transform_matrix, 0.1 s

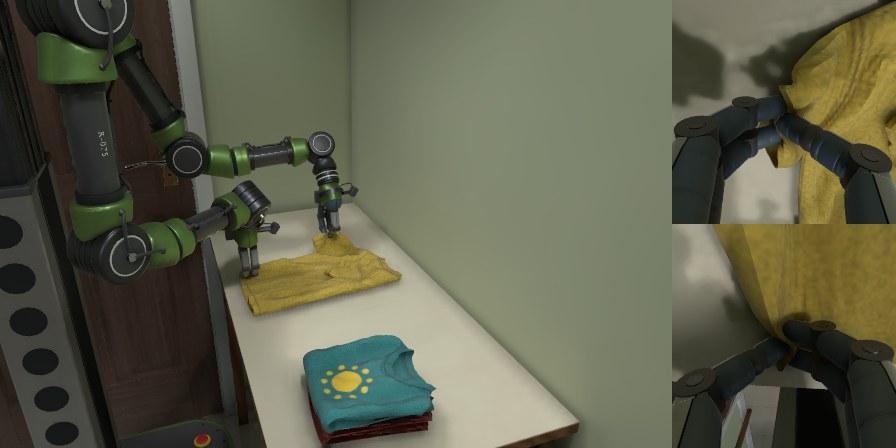R 324 66 26, -1 9 -100, 6 -99 -9, 0, tips 0 -6 142, 12 7 144, -12 8 144. L 570 149 52, 0 6 -100, 6 -100 -6, 0, tips 0 4 141, 12 -7 144, -12 -7 144. Base. Camera 168 -1101 649, 29 87 -40, 94 -33 -2
right matrix: 0.998 0.060 -0.008 0.324 0.061 -0.994 0.090 0.066 -0.003 -0.090 -0.996 0.026; gripper: 0.000; thumb: 0.000 -0.006 0.142; index: 0.012 0.007 0.144; middle: -0.012 0.008 0.144
left matrix: 0.998 0.065 -0.003 0.570 0.065 -0.996 0.061 0.149 0.001 -0.061 -0.998 0.052; gripper: 0.000; thumb: 0.000 0.004 0.141; index: 0.012 -0.007 0.144; middle: -0.012 -0.007 0.144
base: 0.000 0.000 0.000

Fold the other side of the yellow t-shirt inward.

right matrix: 0.998 0.060 -0.012 0.324 0.061 -0.984 0.166 0.063 -0.002 -0.166 -0.986 0.033; thumb: 0.000 0.009 0.133; index: 0.012 -0.005 0.138; middle: -0.012 -0.006 0.138
left matrix: 0.998 0.064 -0.003 0.572 0.064 -0.992 0.109 0.132 0.004 -0.109 -0.994 0.069; thumb: 0.000 -0.010 0.133; index: 0.012 0.006 0.138; middle: -0.012 0.006 0.138
